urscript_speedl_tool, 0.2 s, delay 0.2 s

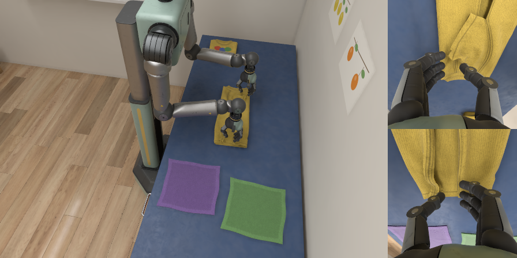R 207 1239 989, -4 100 0, 99 4 -16, 29, tips 0 -24 145, 23 22 146, 0 22 147, -23 22 147. L 318 1209 1315, -1 100 0, -98 -1 18, 29, tips 0 24 145, 23 -22 146, 0 -22 147, -23 -22 147. Base. Camera 2071, 0 77 64, 100 0 0

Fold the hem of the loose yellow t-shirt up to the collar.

speedl(in_tool([-0.019, -0.002, -0.098, -0.15, -0.01, 0.00]), a=5) # right
rq_move(197) # right
set_thumb([0.000, 0.000, 0.000]) # right
set_index([0.000, 0.000, 0.000]) # right
set_middle([0.000, 0.000, 0.000]) # right
set_ring([0.000, 0.000, 0.000]) # right
speedl(in_tool([-0.019, 0.003, -0.051, 0.16, 0.01, 0.00]), a=5) # left
rq_move(197) # left
set_thumb([0.000, 0.000, 0.000]) # left
set_index([0.000, 0.000, 0.000]) # left
set_middle([0.000, 0.000, 0.000]) # left
set_ring([0.000, 0.000, 0.000]) # left
set_base([0.000, 0.000, 0.00])
